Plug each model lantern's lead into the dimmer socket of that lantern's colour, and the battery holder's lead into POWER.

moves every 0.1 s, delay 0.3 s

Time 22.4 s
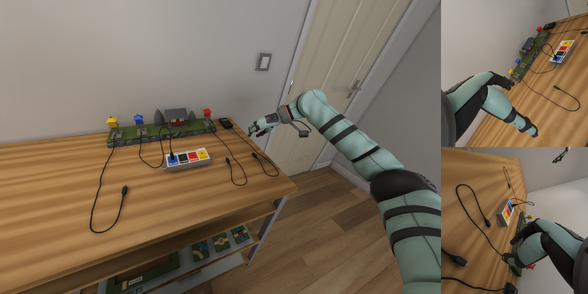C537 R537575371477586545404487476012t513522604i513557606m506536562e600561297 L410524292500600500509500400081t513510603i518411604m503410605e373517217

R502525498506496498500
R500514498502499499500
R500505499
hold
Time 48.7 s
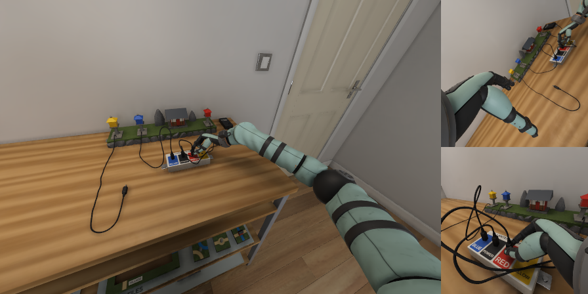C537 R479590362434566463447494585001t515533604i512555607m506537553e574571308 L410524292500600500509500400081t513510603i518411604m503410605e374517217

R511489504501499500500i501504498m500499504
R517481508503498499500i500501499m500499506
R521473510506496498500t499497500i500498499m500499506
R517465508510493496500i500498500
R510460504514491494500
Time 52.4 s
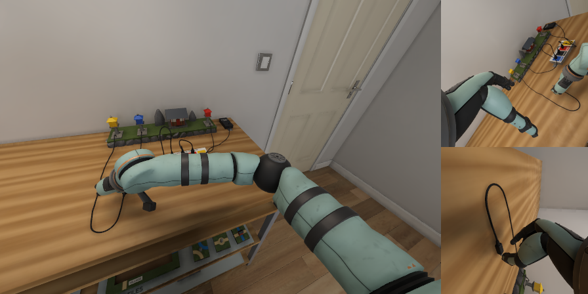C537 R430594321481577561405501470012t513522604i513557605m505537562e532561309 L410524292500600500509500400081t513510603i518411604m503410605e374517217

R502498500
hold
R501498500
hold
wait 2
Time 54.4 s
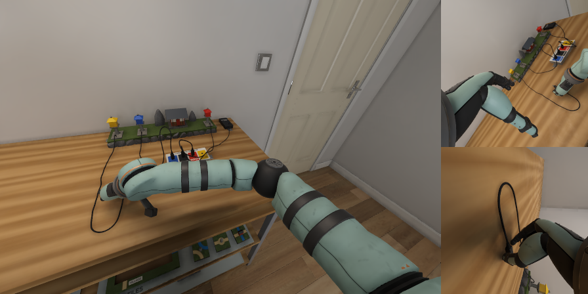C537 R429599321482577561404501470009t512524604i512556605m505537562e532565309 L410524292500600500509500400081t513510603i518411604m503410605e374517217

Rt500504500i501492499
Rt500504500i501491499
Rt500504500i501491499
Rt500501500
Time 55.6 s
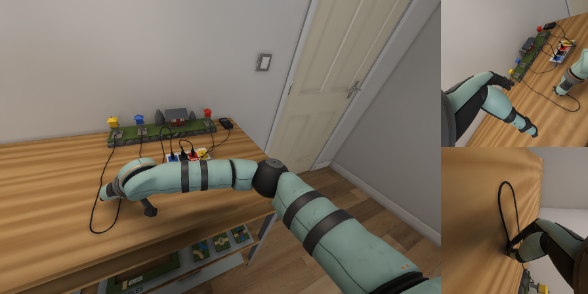C537 R429599321481577561405501470000t513533604i513551606m505537559e532565309 L410524292500600500509500400081t513510603i518411604m503410605e374517217

R502494501
R502486501m500500498e499488502
R502472500496503502500t501518492i504477490m500500498e500481502
R502461499490506504500t501511496i503484494m500500498e500480502
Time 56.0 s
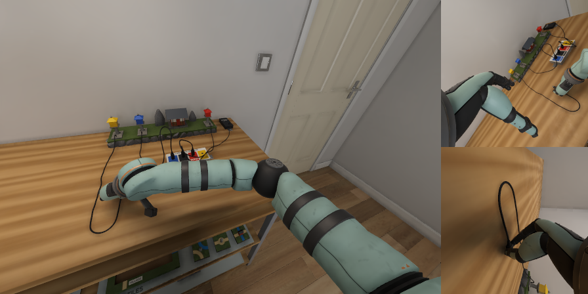C537 R429599321481577561405501470000t513533604i513551606m505537557e532565309 L410524292500600500509500400081t513510603i518411604m503410605e374517217

R501456499487508505500t501509497i502486495m500500498
R502457501486509505500
R505458503486509505500i501487496
R509460503486509506500t501511496
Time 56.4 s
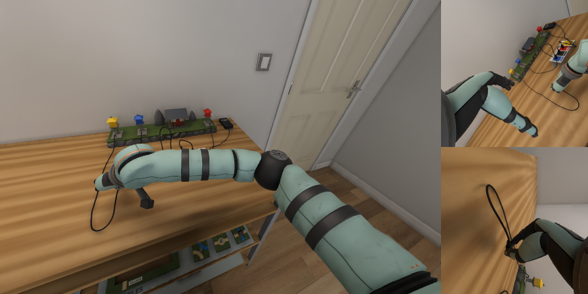C537 R430589321482581556403496475000t513532604i514551606m505537554e532558309 L410524292500600500509500400081t513510603i518411604m503410605e374517217

R515464505486510506500
R520469507486509506500
R525475509485509505500
R529481510485509505500
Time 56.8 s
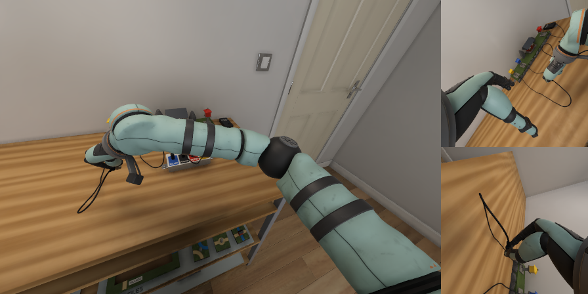C537 R432571322482590540402484491000t513531604i513550606m505537553e534549310 L410524292500600500509500400081t513510603i518411604m503410605e374517217

R532488510486509505500
R533493511486509505500t502512496i503486495
R534496512486509506500t502515495i503484494
R533498511486509506500t501513496i502486495
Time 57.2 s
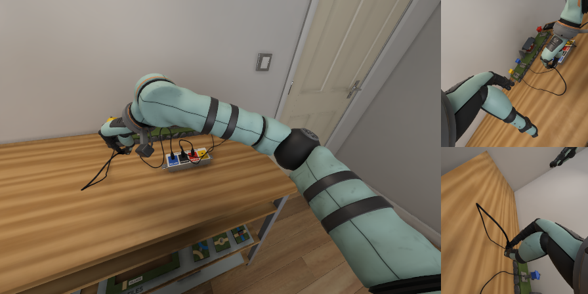C537 R441560325478595522403476509000t513531604i513550606m505537553e544545312 L410524292500600500509500400081t513510603i518411604m503410605e374517217

R533499511485509505500
R533499513485509505500t502511496i502488496
R531500517486509505500i502488496
R529499520486509505500t502512496
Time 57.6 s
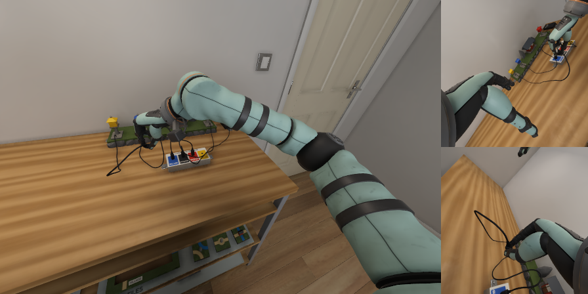C537 R457559330471596503409471530000t513531605i513550606m505537553e562549313 L410524292500600500508500400081t513510603i518411604m503410605e374517217

R526499523486509505500
R523499526486509505500
R521500529485510505500
R519500530486510506500
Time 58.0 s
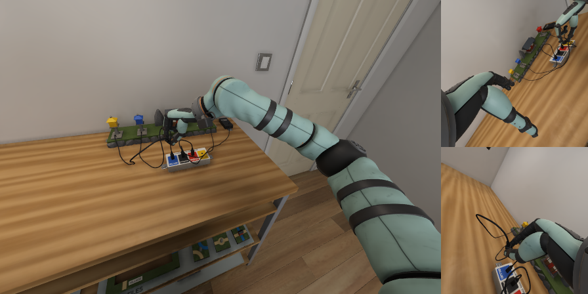C537 R470559338462592487417473549000t513530604i513550606m505537553e572552311 L410524292500600500509500400081t513510603i518411604m503410605e374517217

R518500531486509506500
R518500533486509505500
R518505533486509505500
R516513530486509505500t501514495i502486495
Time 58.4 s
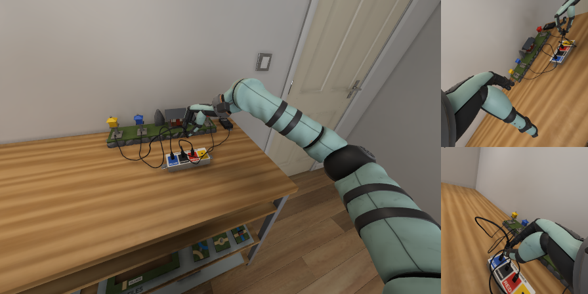C537 R478559349453585475426478564001t513530604i513550606m505537553e575554310 L410524292500600500509500400081t513510603i518411604m503410605e374517217

R512526521486510505500t502516494i503484494
R508536511487510505500t501514495i502486495
R504538504491507504500t501512496i502488496
R501534500495504503500
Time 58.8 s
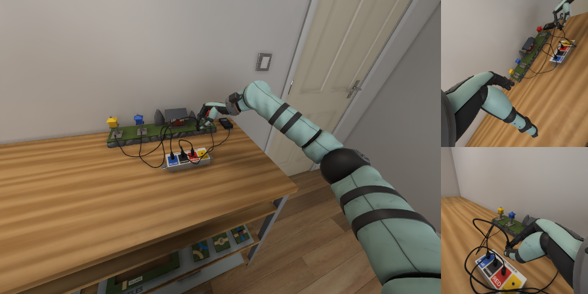C537 R485562363443574464437488577000t513531604i513550606m505537553e573557310 L410524292500600500509500400081t513510603i518411604m503410605e374517217

R500523498497502501500
R501513498
R501505499
hold
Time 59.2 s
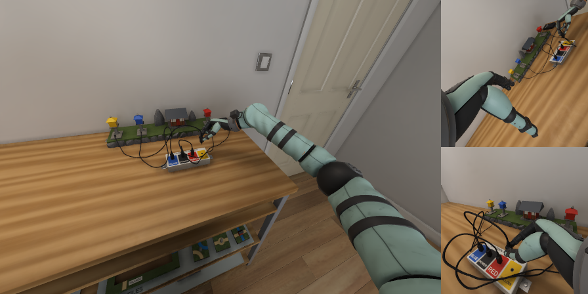C537 R486578366434564460446497584000t513531604i513550606m505537553e575566309 L410524292500600500509500400081t513510603i518411604m503410605e374517216

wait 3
R500498498
hold
R500498498
hold
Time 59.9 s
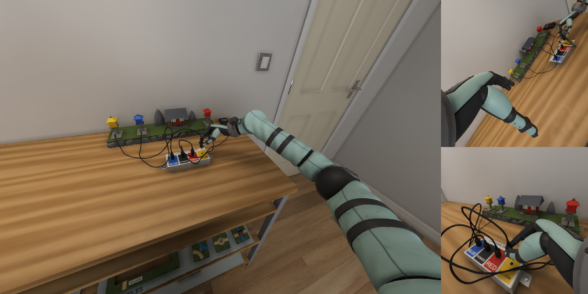C537 R486582366434564460447498585000t513531604i513550606m505537553e575568308 L410524292500600500509500400081t513510603i518411604m503410605e374517217

hold
R501502499
R502506498499500500500
R502508498499500499500
R502508499
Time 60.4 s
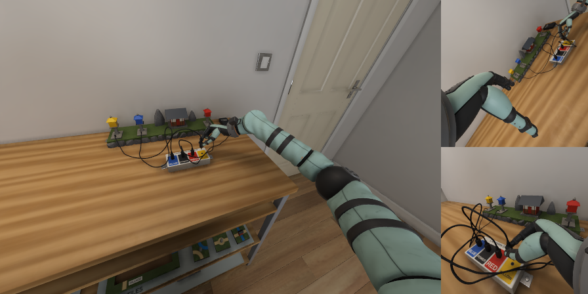C537 R486582366434564460447498584000t513531604i513550606m505537553e575568308 L410524292500600500509500400081t513510603i518411604m503410605e374517217

R501506499
R500504499
R501504499
R501504499
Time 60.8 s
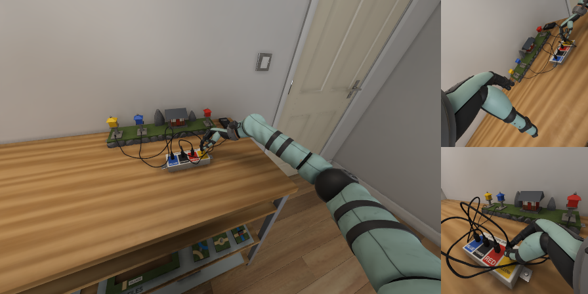C537 R487586365435564459447499584000t513531604i513550606m505537553e575570308 L410524292500600500509500400081t513510603i518411604m503410605e374517217

R501505499t501513495i502487495
R500506499t501515494i502485494
R500506499t501517493i503483493
Rt501518493i504480492
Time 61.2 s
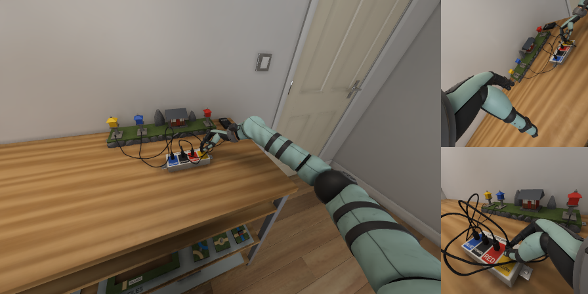C537 R487588366434564459447499584000t514531604i513550606m505537553e575571308 L410524292500600500509500400081t513510603i518411604m503410605e374517217

Rt500520491i504477490
Rt500522490i505475489
Rt501525488i506472486
R502502498t502533481i508464478
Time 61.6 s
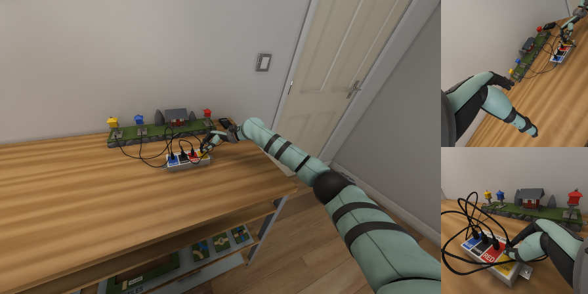C537 R487589366434563460447498585000t516532604i513550606m505537553e575572308 L410524292500600500509500400081t513510603i518411604m503410605e374518217

R503503498t502534480i508463477
R503505498
R502506497499500499500
R502507497i508462476
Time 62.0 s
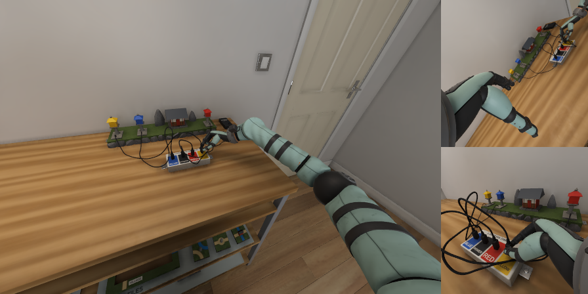C537 R487588366434563460447498585000t516533604i513550606m505537553e575572308 L410524292500600500509500400081t513510603i518411604m503410605e374517217

R502509497
R502510497
R502511497e501502499
R501511497
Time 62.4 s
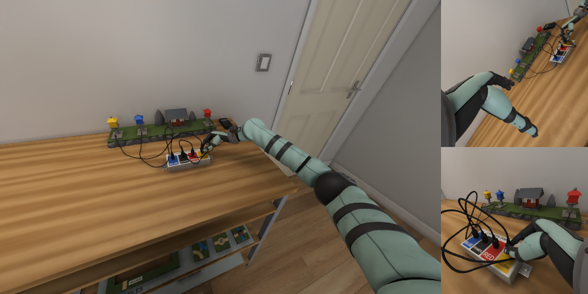C537 R487589366434563460447499585000t516534604i514551606m505537553e575573308 L410524292500600500509500400081t513510603i518411604m503410605e374518217

hold
R501506497
hold
hold
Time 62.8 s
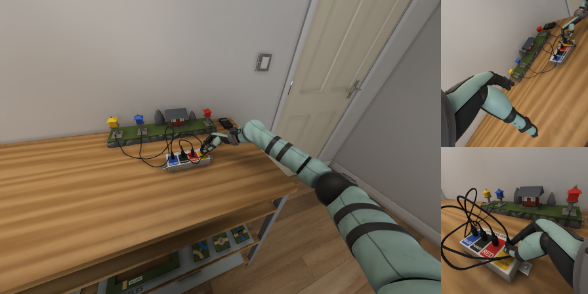C537 R488590366434563460447498585000t517534603i514552606m505537553e576573308 L410524292500600500509500400081t513510603i518411604m503410605e374518217

R501503498
R501500498
R501498498
R501497498
hold
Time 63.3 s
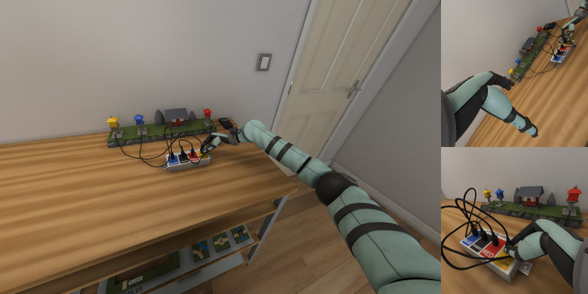C537 R488590366434563460447499585000t517534603i513552606m505537553e576572307 L410524292500600500509500400081t513510603i518411604m503410605e374517217

hold
R502499498t502525486i506469484
R502500498t501509497i502488497
Rt500499500i500501500
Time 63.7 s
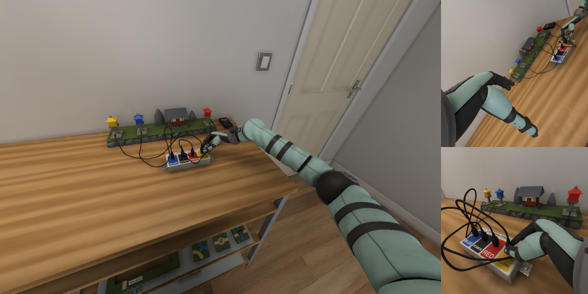C537 R488590365434564459447499585000t516534603i513552606m505537553e576572307 L410524292500600500509500400081t513510603i518411604m503410605e374517216

Rt500499500
Rt500498500i500501500
R501499499t500498500i500501499
R505495502t499493500i500503499m500500501
R509490505t498488500i500508498m500499504
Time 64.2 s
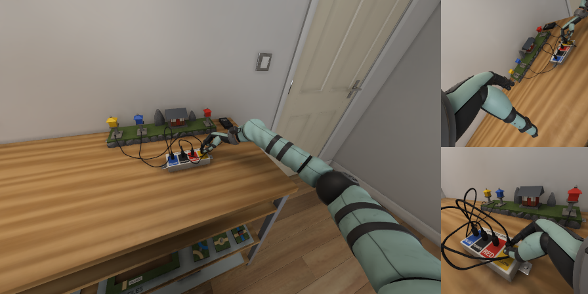C537 R488590365435564459447500585001t516532604i513555607m505537553e576572307 L410524292500600500509500400081t513510603i518411604m503410605e374517217

R515484508t498483501i500512499
R519477510t498487501i500508500m500499506
R518466509t498492500m500500505
R514458506m500500504
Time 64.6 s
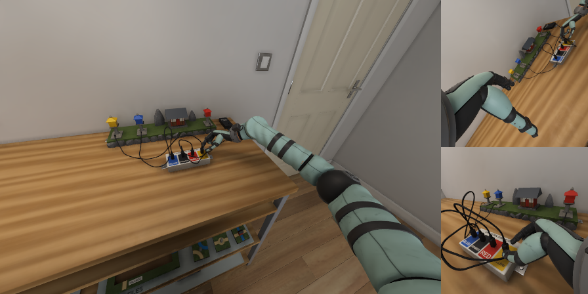C537 R490588367435564459447500585012t515524604i513560605m505537556e577571307 L410524292500600500509500400081t513510603i518411604m503410605e374517217

R513454501i500499500
R514455494
R521460486m500501501
R527467479
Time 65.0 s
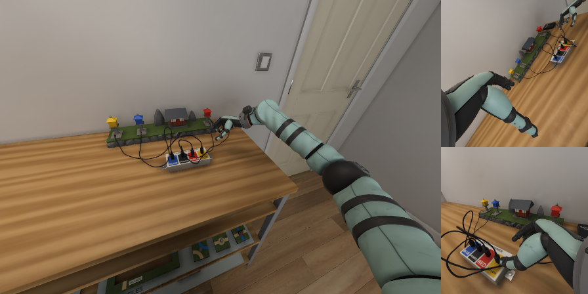C537 R497572370435564459447500585025t513514604i513566606m505536561e578564308 L410524292500600500509500400081t513510603i518411604m503410605e374517216

R529474477
R528480478e528491485
R520487483e520492489
R512492489
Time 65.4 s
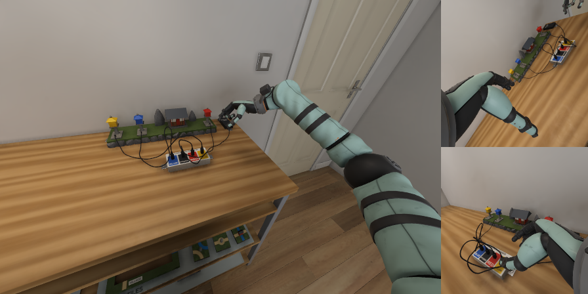C537 R507557364435564460447499585025t513513604i513566606m505537562e586556306 L410524292500600500508500400081t513510603i518411604m503410605e374517217

R506496494
hold
hold
hold
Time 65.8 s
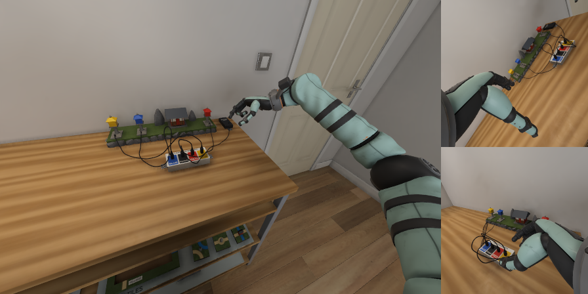C537 R514551358435564459447499585025t513513604i513566606m505537562e596552301 L410524292500600500509500400081t513510603i518411604m503410605e373517217

hold
hold
hold
hold
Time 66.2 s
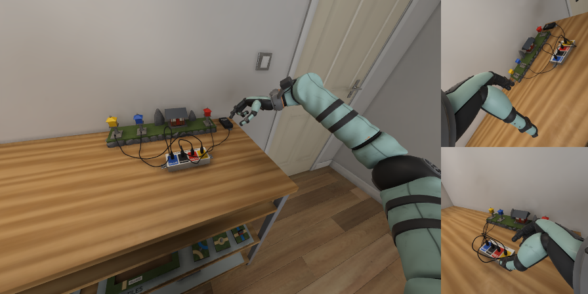C537 R515551358435564459447500585025t513513604i513566606m505537562e596552300 L410524292500600500509500400081t513510603i518411604m503410605e374517217

hold
hold
hold
hold
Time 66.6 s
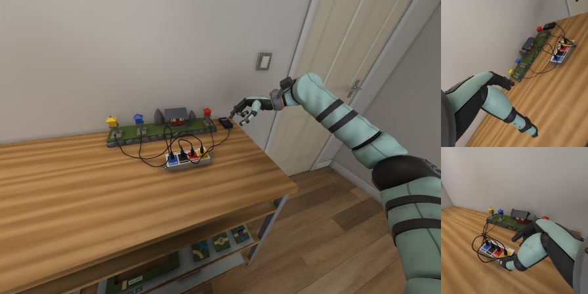C537 R515552358435564459447500585025t513513604i513566606m505537562e596552300 L410524292500600500509500400081t513510603i518411604m503410605e374517217

done
